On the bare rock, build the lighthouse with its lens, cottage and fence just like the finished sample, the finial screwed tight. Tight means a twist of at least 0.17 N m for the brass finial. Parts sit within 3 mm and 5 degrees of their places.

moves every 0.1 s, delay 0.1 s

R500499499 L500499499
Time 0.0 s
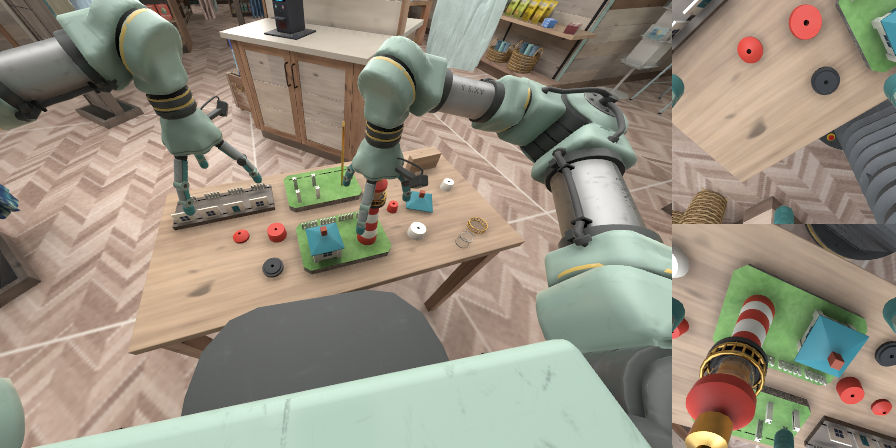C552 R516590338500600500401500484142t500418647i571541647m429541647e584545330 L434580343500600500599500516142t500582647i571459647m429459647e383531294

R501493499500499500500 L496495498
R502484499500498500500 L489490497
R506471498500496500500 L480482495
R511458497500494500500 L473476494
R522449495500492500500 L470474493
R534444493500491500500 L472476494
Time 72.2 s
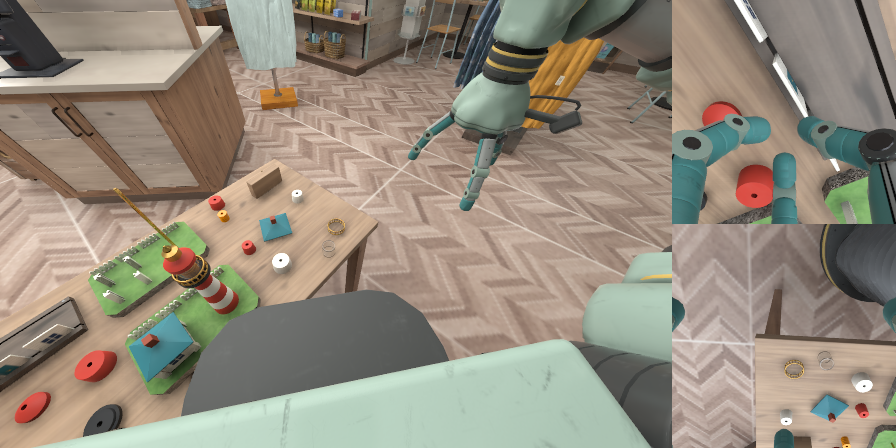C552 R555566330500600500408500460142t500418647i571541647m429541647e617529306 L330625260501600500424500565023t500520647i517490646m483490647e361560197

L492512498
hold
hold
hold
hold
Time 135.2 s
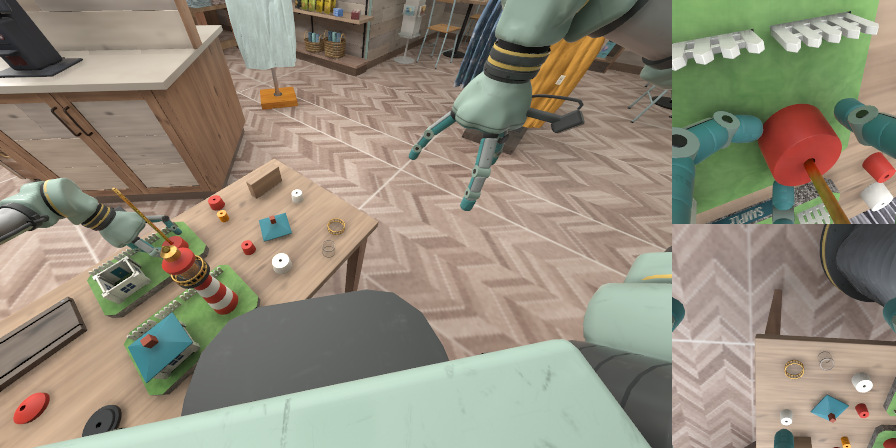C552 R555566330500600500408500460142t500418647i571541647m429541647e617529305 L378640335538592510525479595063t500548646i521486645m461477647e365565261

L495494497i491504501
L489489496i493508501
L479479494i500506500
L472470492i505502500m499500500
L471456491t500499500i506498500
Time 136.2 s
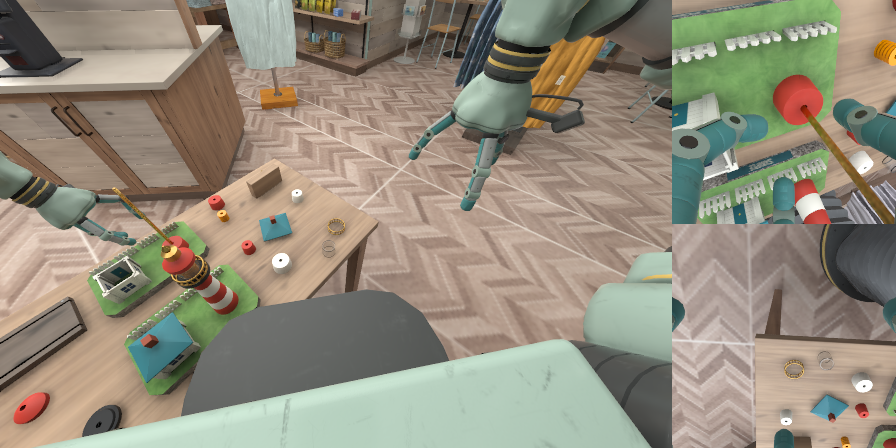C552 R555566330500600500408500460142t500418647i571541647m429541647e617529305 L368615332538592510526479594061t500547646i519489647m460477647e363555258

L519424502499504500500e506462507
L523425502e507462508
L528427502500503500500e508465509
L533428502500503500500e509469511
L539431503500504500500e512468513
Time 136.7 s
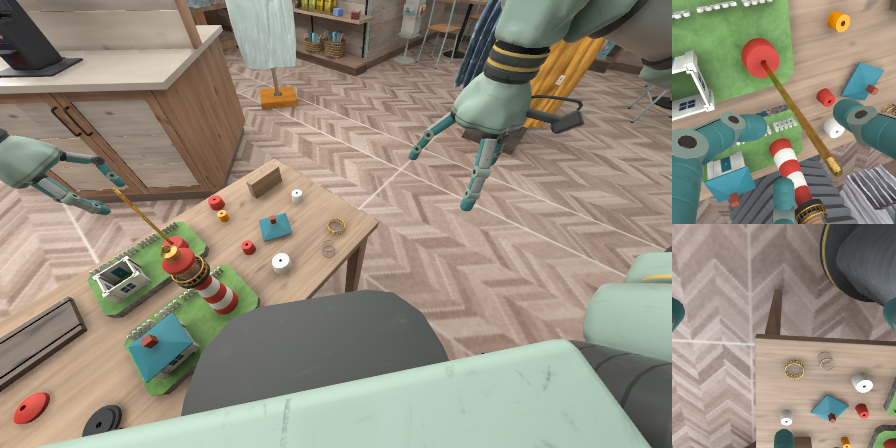C552 R555566330500600500408500460142t500418647i571541647m429541647e617529305 L374589333538592508529480593061t500547646i520489647m460477647e364541258

L544435502499504500500e513471514
L551442502499504500500e514473514
L558449501
L566463499500503500500
L571478497500503500500
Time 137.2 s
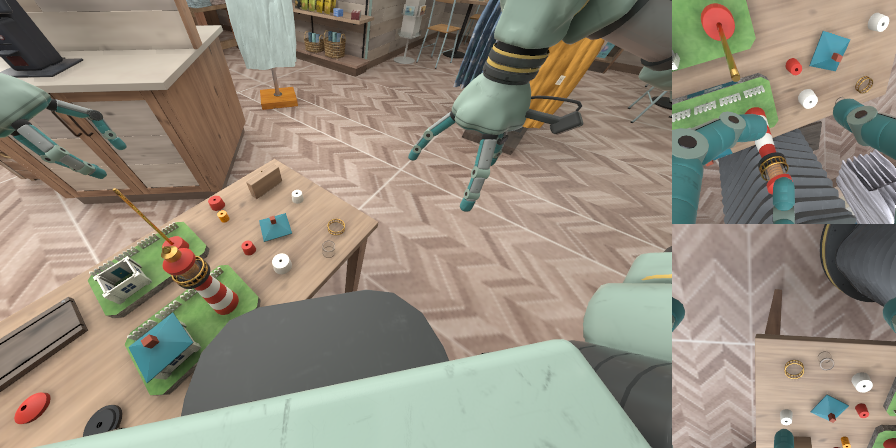C552 R555566330500600500408500460142t500418647i571541647m429541647e617529305 L393564335538592506534480592061t500547646i520489647m460477647e368530262

L572497496500504500500
L571514494500504500500
L567529494
L562540492500503500500
L557549492500503499500
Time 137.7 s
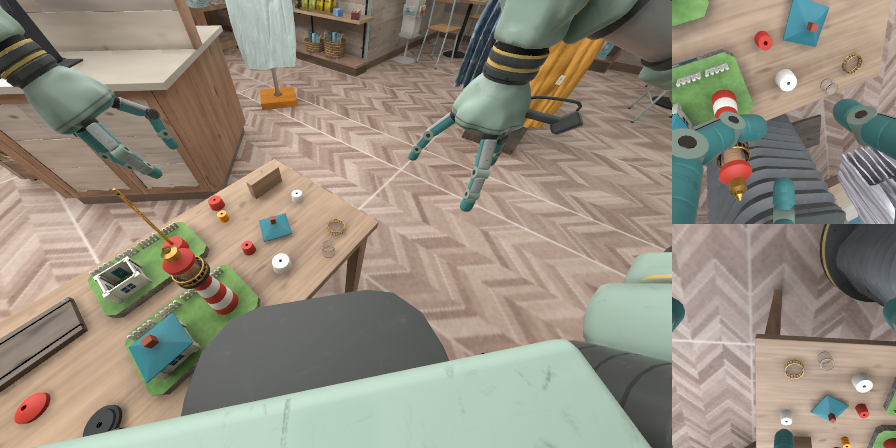C552 R555566330500600500408500460142t500418647i571541647m429541647e617529305 L419566334537593504538480590061t500547646i520489647m460477647e370531268

L552555491500504499500
L547559491
L543562491500503499500
L539564490500503500500
L537566490500504500500
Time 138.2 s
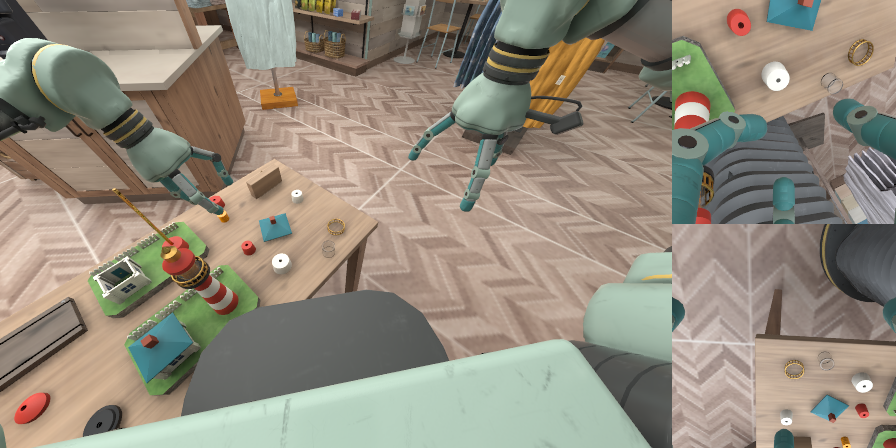C552 R555566330500600500408500460142t500418647i571541647m429541647e617529305 L438588331538593502541481589061t500547646i520489647m460477647e372542274

L534567490500504500500
L532568491e512537516
L529569491500503500500e513537515
L526568491500503500500e513537513
L522564492500503500500e513537511
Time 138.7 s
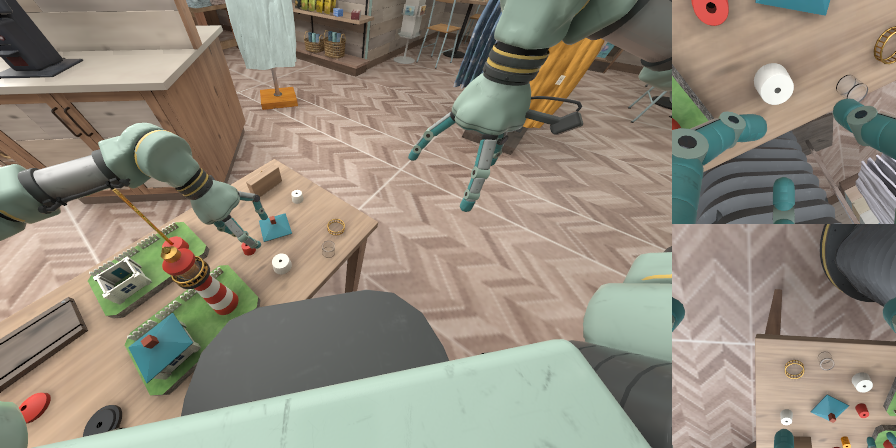C552 R555566330500600500408500460142t500418647i571541647m429541647e617529305 L449612328538593500545481587061t500547646i520489647m460477647e375556280

L517557493e511532508
L512545495500502500500e510528506
L508535496e508522504
L504521497e505515502
L502511498e502506501
